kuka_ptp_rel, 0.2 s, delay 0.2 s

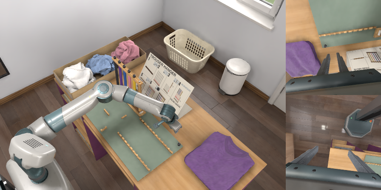R joints 31 109 -8 125 -63 99 -149, 332 -506 312, 0 0 -100, 0 100 0, 128. L joints 102 1 -108 65 92 -71 64, 771 -55 153, 31 0 -95, 0 100 0, 28. Torso joints 657. Base. Camera 143 -552 1442, 39 49 -78, 79 -62 0

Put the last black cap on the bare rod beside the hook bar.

R: PTP_REL {A1 -0.01, A2 -0.02, A3 0.00, A4 0.12, A5 -0.02, A6 -0.04, A7 0.11}
L: PTP_REL {A1 -2.53, A2 -2.36, A3 -1.54, A4 -3.45, A5 -0.97, A6 2.04, A7 -0.06}
